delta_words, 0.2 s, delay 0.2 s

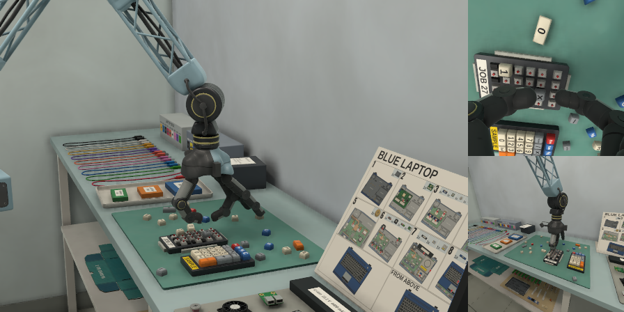R -67 507 1455, -1 100 0, 90 1 44, 22, tips 0 -24 158, 30 124 157, 0 21 161, -30 124 157. Camera 561, 0 24 97, 100 1 0

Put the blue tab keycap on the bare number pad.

R left 6 down 3 away 88 ccw 19 open 1t500500500i500500500m500500500r500500500
